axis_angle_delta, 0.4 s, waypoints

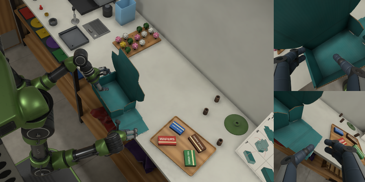R 497 -273 85, 83 9 -56, 41 -77 49, 26, tips 0 -22 145, 12 21 147, -12 21 146. L 564 45 122, 66 -9 -75, -56 -72 -41, 73, tips 0 46 146, 12 -44 147, -12 -44 147. Base. Camera -76 -942 1679, 38 44 -81, 80 -60 5

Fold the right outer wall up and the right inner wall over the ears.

right position: 0.1 0.0 -0.1; gripper: 2.6; thumb: 0.0 0.0 0.0; index: 0.0 0.0 -0.1; middle: 0.0 0.1 0.0
left position: 1.6 -1.3 -3.7; rotation: -0.33 0.57 0.75 38.9; gripper: 7.3; thumb: 0.0 0.0 0.0; index: 0.0 0.0 0.0; middle: 0.0 0.0 0.0
base: 0.0 0.0 0.0
